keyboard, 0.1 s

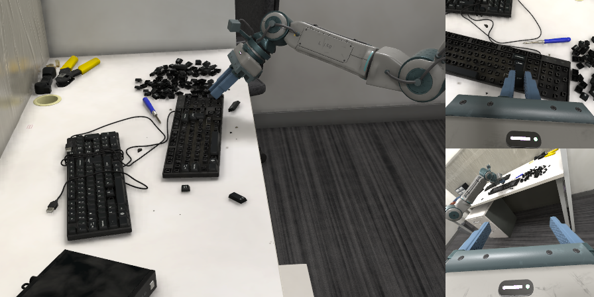R 590 567 2095, -84 30 -45, -32 39 86, 110. L -44 691 1625, -73 68 -12, -15 0 99, 16. Camera 1519, -2 46 89, 100 4 0

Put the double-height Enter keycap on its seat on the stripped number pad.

L> f5 w21 e2 x4
